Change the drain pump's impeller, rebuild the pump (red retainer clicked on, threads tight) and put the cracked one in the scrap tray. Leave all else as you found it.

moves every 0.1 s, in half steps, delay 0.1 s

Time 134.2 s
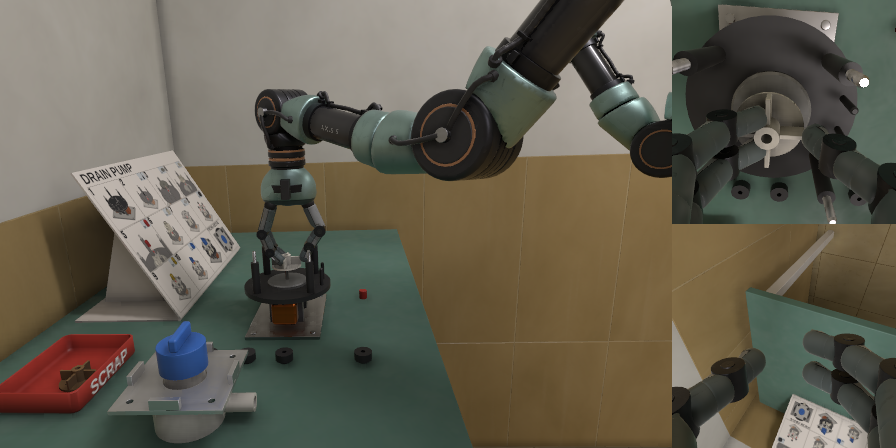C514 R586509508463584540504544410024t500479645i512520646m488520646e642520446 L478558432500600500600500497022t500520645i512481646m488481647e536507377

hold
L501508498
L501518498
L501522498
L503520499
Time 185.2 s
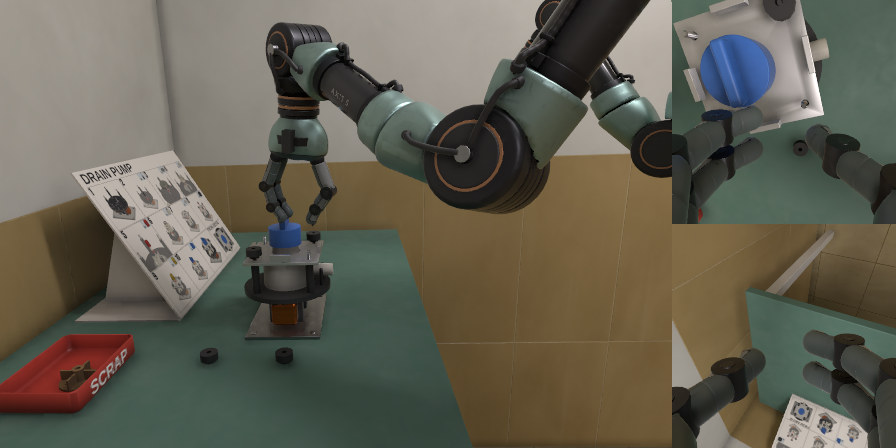C514 R586509508463584540504544410024t500479645i512520646m488520646e642520446 L482540418493599512596509475027t500523646i512478647m488479646e535513359

L489592430494406487500
L489590434495410490500
L490582440495416492500
L493568451494432494500
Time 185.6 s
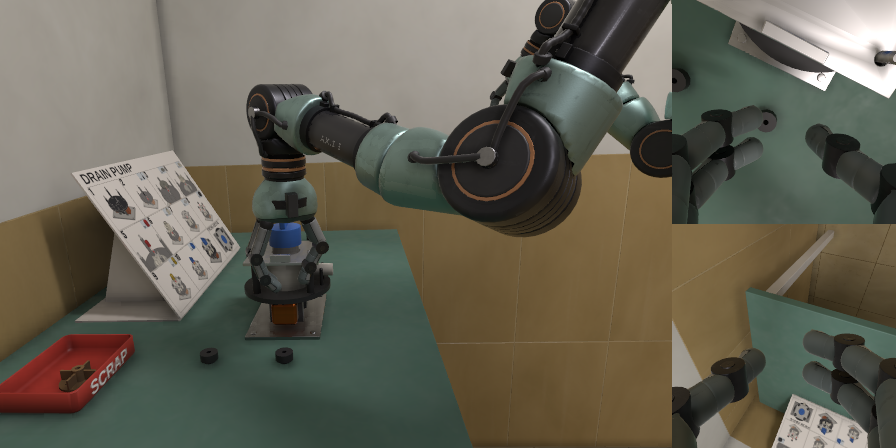C514 R586509508463584540504544410024t500479645i512520646m488520646e642520446 L479560402498600505590500543027t500523646i512478647m488479646e536514345

L495546466493452496500
L497522482496474500500
hold
L503498499
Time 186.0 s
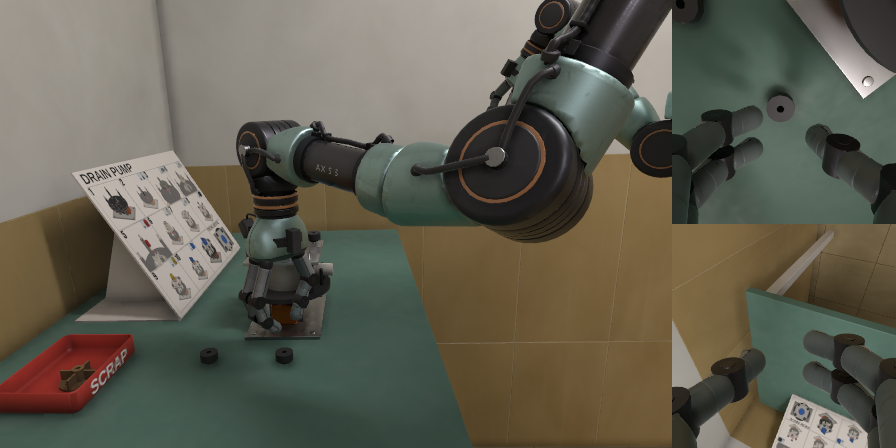C514 R586509508463584540504544410024t500479645i512520646m488520646e642520446 L478569396499600501573500568027t500523646i512478647m488479646e536514341

L503498499500500500500
hold
L503500499
L501514498
L501532498498500499500
